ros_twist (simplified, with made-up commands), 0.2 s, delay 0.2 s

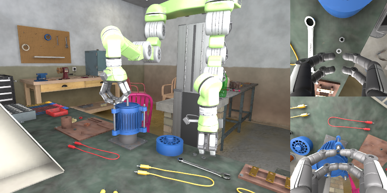R 581 -7 188, -8 -4 -100, 38 -93 0, 6, tips 18 -12 131, 18 11 131, -18 6 130, -18 -6 130. L 431 333 23, -3 8 -100, -97 -26 0, 15, tips 18 16 131, 18 -15 130, -18 -15 130, -18 16 130. Base. Camera 1076 573 356, -75 -64 -18, -65 76 1

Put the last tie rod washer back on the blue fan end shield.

right_twist: {linear: {x: 0.000, y: 0.000, z: 0.000}, angular: {x: 0.00, y: 0.00, z: 0.00}}
right_gripper: {position: 0.000}
right_thumb: {thumb_x: 0.000, thumb_y: 0.000, thumb_z: 0.000}
right_index: {index_x: 0.000, index_y: 0.000, index_z: 0.000}
right_middle: {middle_x: 0.000, middle_y: 0.000, middle_z: 0.000}
right_ring: {ring_x: 0.000, ring_y: 0.000, ring_z: 0.000}
left_twist: {linear: {x: 0.000, y: 0.000, z: 0.000}, angular: {x: 0.02, y: 0.01, z: 0.01}}
left_gripper: {position: 0.015}
left_thumb: {thumb_x: 0.000, thumb_y: 0.000, thumb_z: 0.000}
left_index: {index_x: 0.000, index_y: 0.000, index_z: 0.000}
left_middle: {middle_x: 0.000, middle_y: 0.000, middle_z: 0.000}
left_ring: {ring_x: 0.000, ring_y: 0.000, ring_z: 0.000}
cmd_vel: {linear: {x: 0.000, y: 0.000}, angular: {z: 0.00}}
